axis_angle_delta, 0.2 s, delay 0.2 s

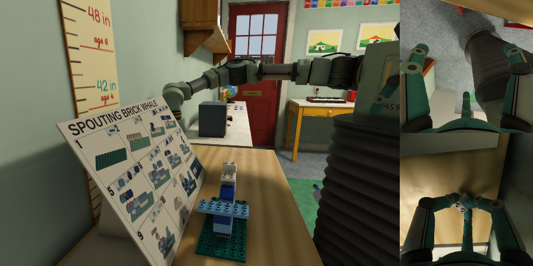R 546 -521 22, 0 0 -100, 31 -95 0, 18, tips 0 -23 146, 5 3 138, -17 15 145. L 345 114 276, 0 0 -100, 10 -100 0, 142, tips 0 82 147, 71 -41 147, -71 -41 147. Base. Camera 806 230 334, -43 -86 -27, -90 44 0

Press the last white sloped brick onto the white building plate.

right position: -1.4 -0.3 2.0; rotation: -0.03 0.00 1.00 2.4; gripper: 0.4; thumb: 0.0 1.5 -0.6; index: 0.1 0.0 0.1; middle: 0.9 -1.9 -0.8
left rotation: -0.93 0.37 -0.04 0.1
base: 0.0 0.0 0.0
